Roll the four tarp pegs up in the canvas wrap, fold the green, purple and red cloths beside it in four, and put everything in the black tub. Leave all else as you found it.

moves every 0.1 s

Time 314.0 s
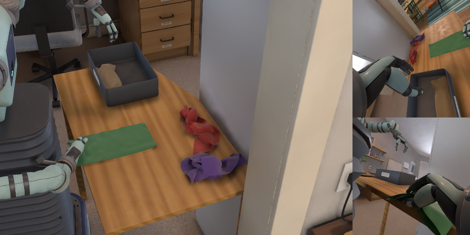C539 R417766543491556583564440548013t514527604i518552605m504553605e343740469 L437704625500600500417500556050t512492605i518429605m503429605e369659693

Rt501514495i499492498m500495499
R498498499t501508497
Rt501508497i500494498
R498499499t501510496i500492497m500497499
Rt501511496
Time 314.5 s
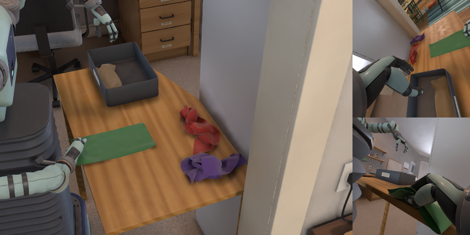C539 R417766542491556583564440548000t514536602i517548604m503548604e342740469 L437704625500600500417500556050t512492605i518429605m503429605e369659693

Rm500497499
Rt501512495i500491497
Rt501512495m500496499
Rt501513494i500490496
Ri499489496
Rm501496498
hold
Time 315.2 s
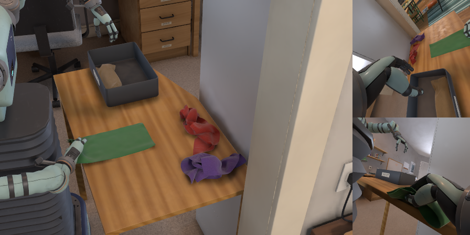C539 R417766542491556583564440548000t514537602i517549605m503547604e342740469 L437704625500600500417500556050t512492605i518429605m503429605e369659693

hold
R501492501500500501500t501514494
R504484502
R505482502499500501500
R506483503
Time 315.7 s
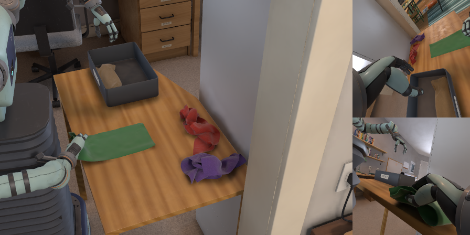C539 R418761543490556582565441548000t514537602i517549605m504547604e344739466 L437704625500600500417500556050t512492605i518429605m503429605e369659693

R507483503500500501500
R508483504500500502500e511501495
R509483504499500504500e514500493
R510482505498500505500
R512483505498500505500
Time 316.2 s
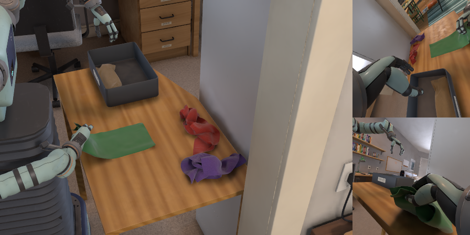C539 R423753545487557581568445549000t514537602i517549605m504547604e352738462 L437704625500600500417500556050t512492605i518429605m503429605e369659693

R514483505498500505500
R515485506498500505500
R516487506498501506500
R517489507497501507500
R518490507497500508500
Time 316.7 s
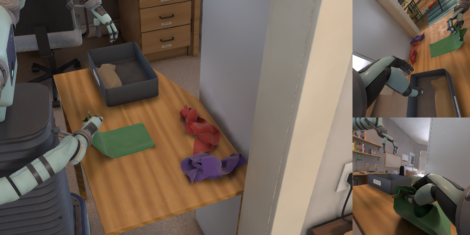C539 R432745549480559578574457552000t514537602i517549605m504547604e368737457 L437704625500600500417500556050t512492605i518429605m503429605e369659693

R519492508497500509500
R520493508496500509500
R521495509496500509500e535497504
R521496509496500508500e531498507
R513497505498501505500e520498505
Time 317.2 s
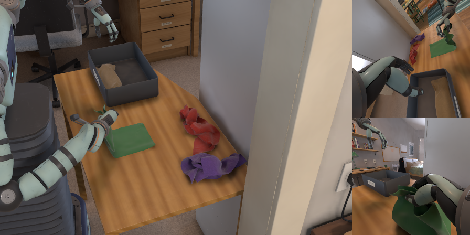C539 R443743554469560574580474555000t514537602i517549605m504547604e387735458 L437704625500600500417500556050t512492605i518429605m503429605e369658693

R504498501e506499501
Re501500500
hold
hold
hold
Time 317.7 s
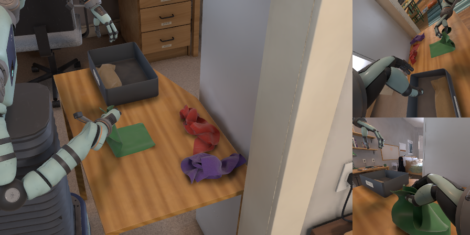C539 R445742554469560574580475554000t514537602i517549605m504547604e388734458 L437704625500600500417500556050t512492605i518429605m503429605e369658693

hold
hold
hold
hold
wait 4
R505500503499496505500
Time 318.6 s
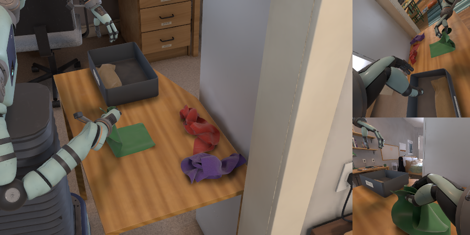C539 R445742554469560574580475554000t514537602i517549605m504547604e388735458 L437704625500600500417500556050t512492605i518429605m503429605e369659693

R511502505498493510500
R514503506498492512500
R514503506498492512500
R513503506498493511500
R512503506498493511500
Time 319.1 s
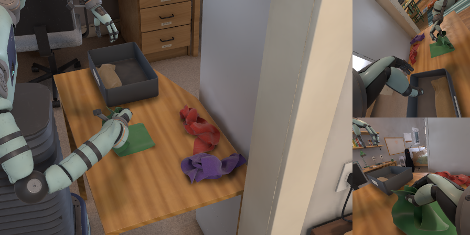C539 R451745557447553566575493565000t514537602i517549605m504547604e404730462 L437704625500600500417500556050t512492605i518429605m503429605e369659693

R511504506498492512500
R512505506497493512500
R512506507497497511500
R511507507497500510500
R510508506496501510500
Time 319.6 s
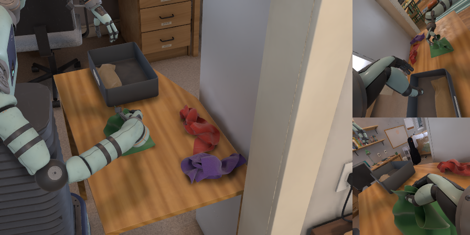C539 R457748561431542558568513572000t514537602i517549605m504547604e416727470 L437704625500600500417500556050t512492605i518429605m503429605e369658693

R510508506496501510500
R510509506496501511500
R510510505496501511500
R509509504497502510500
R508508503497502510500
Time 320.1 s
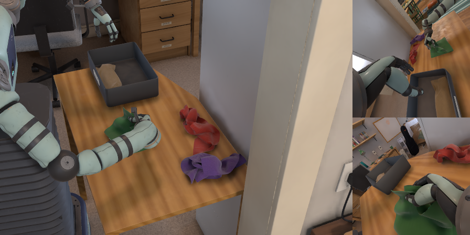C539 R463754564424531557565532569000t514537602i517549605m504547604e423726477 L437704625500600500417500556050t512492605i518429605m503429605e368658693

R506508502495502508500
R506507501493502505500
R505506501493502504500
R505506501493502504500
R505506500493502503500
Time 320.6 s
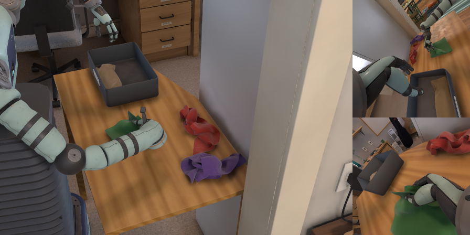C539 R467758565423528557563547562000t514537602i517549605m504547604e427723482 L437704625500600500417500556050t512492605i518429605m503429605e368658693

R504506500493502503500
R504506500493502504500
R503505499493502504500
R502505498493502504500
R502505498494502504500
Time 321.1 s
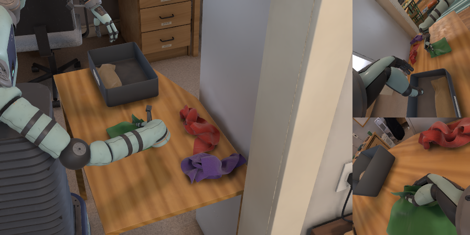C539 R469762564423530556561559553000t514537602i517549605m504547604e430721484 L437704625500600500417500556050t512492605i518429605m503429605e368658693

hold
R499499499499501500500
hold
hold
R497497498499500500500
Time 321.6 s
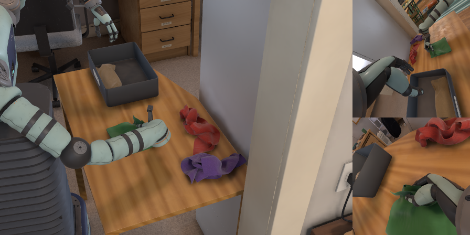C539 R469763564423530556561562550000t514537602i517549605m504547604e430720484 L437704625500600500417500556050t512492605i518429605m503429605e368658693

R495496497498500500500t501508496i500492497m500498499
R495495497498500499500t500498500i501498499m499502501
R497495497498500499500t499491502i501502501m499505502
R498495498498500499500t499487502i501506501m499508502
R498496499498500499500t499490502i500505501m500504501
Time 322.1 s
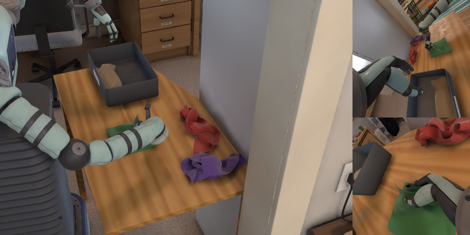C539 R468762563423533555561563548009t513530604i518551605m503551605e430719481 L437704625500600500417500556050t512492605i518429605m503429605e368658693

R498496499498500500500t500491501i500507500m500506500
R499497499498500500500t500495500i500504500
R501497501498499499500
R502498503497499499500t500499500
R504498504497500499500
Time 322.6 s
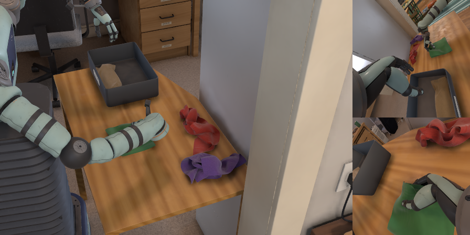C539 R468761563423536553562564545023t512521604i518557606m503557605e432717481 L437704625500600500417500556050t512492605i518429605m503429605e368658693

R505498505498500499500
R507498507498500499500
R508498508497500499500
R508498507497500498500
R508498506497500498500
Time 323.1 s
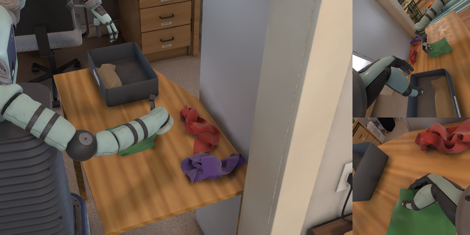C539 R473761567424540551563565542023t512521605i518557606m503557605e435715487 L437704625500600500417500556050t512492605i518429605m503429605e368658693

R507498505
R506497504498500498500t500499500i500502500m500501500
R505494503497499494500
R504490501496497489500t500498500i500502500m500502500
R503486500496495487500t500498500i500502500m500502500
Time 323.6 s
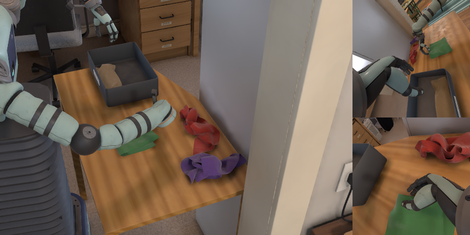C539 R477759569427550547568561540025t512520605i518559606m503558605e437712490 L437704625500600500417500556050t512492605i518429605m503429605e368658693

R503483500496495487500
R502480500496495487500t500497500i500502500m500502500
R502479499497495488500
R501480498497494488500t500497500i500503500m500503500
R500483497496495488500i500502500m500502500
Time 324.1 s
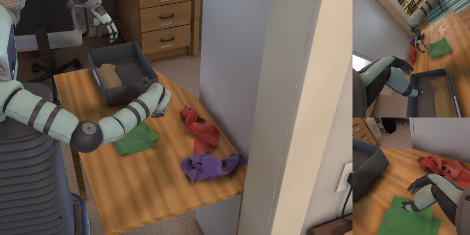C539 R479751569436568537576548543031t512518605i518561606m503561605e440706486 L437704625500600500417500556050t512492605i518429605m503429605e368658693

R499486496496496489500t500497500i500503500m500503500
R498487494497497490500i500501500m500501500
R498488491497497490500t501497500i500502500m500502500
R497489488496497490500
R497489483496497491500t500498500i500502500m500503500
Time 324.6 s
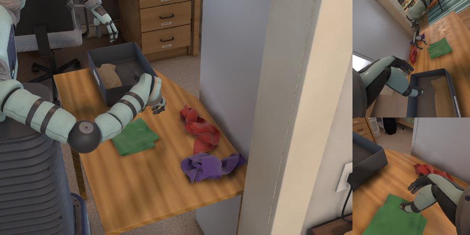C539 R479744565451583527582533546038t513514605i518564606m503565606e440701480 L437704625500600500417500556050t512492605i518429605m503429605e368658693

R497490480497497491500i500502500
R496490477497497491500t500498500i500502500
R495490475496497491500t500498500i500502500m500501500
R495491472496497491500t500498500i500502500m500502500
R495492470497497491500t500498500i500502500
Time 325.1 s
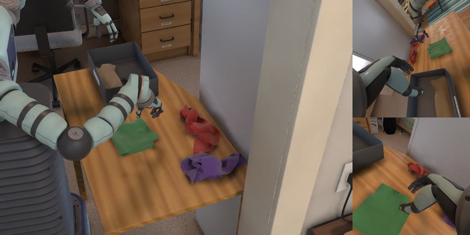C539 R478740551466592518585522548043t513511605i518567606m503567606e435697467 L437704625500600500417500556050t512492605i518429605m503429605e368658693

R494492468497497491500t500498500i500502500m500502500
R493493466496497491500t500498500i500502500
R492494464496497491500t500498500i500502500m500502500
R492495466497497491500
R495496479498498495500
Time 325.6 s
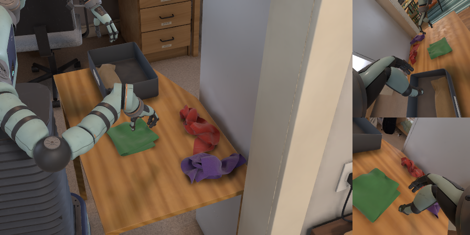C539 R475737533482598511585509552048t512509605i518570606m503570606e424691452 L437704625500600500417500556050t512492605i518429605m503429605e368658693

R498498493
R499499500499500500500
hold
hold
hold
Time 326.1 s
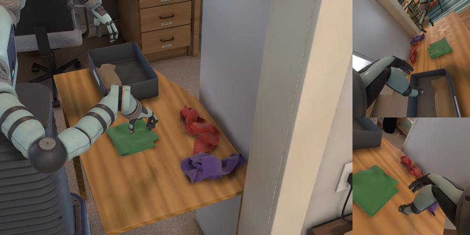C539 R475737531484598510585509553049t512509605i518570606m503570606e423690451 L437704625500600500417500556050t512492605i518429605m503429605e369658693

hold
R502500502501494499500m501499500
R504502505502488498500
R505504506501486497500t500505500i500497500m500498500
R505504507501485497500t500502500i500498500
